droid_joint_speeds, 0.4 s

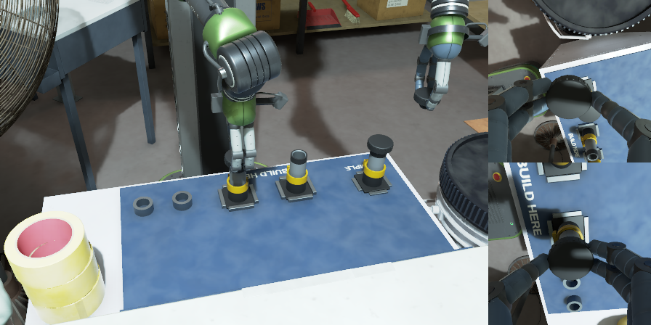R joints -18 33 39 11 -109 18, 536 -57 114, 1 -2 -100, 100 0 1, 39, tips 0 -28 145, 12 28 146, -12 28 147. L joints 17 3 96 24 -66 141, 533 313 197, 0 0 -100, 95 -32 0, 40, tips 0 29 145, 12 -27 146, -12 -28 146. Torso joints 821. Base. Camera 1228 -202 663, -76 17 -63, 22 98 0

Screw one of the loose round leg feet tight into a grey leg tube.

[0.17, -0.42, 0.68, 0.83, 0.62, 1.71, 0.80, 0.000, 0.000, 0.000, 0.000, 0.000, 0.000, 0.000, 0.000, 0.000, 0.00, 0.00, 0.00, 0.00, 0.00, 0.00, 0.80, 0.000, 0.000, 0.000, 0.000, 0.000, 0.000, 0.000, 0.000, 0.000, 0.000, 0.000, 0.000, 0.000]
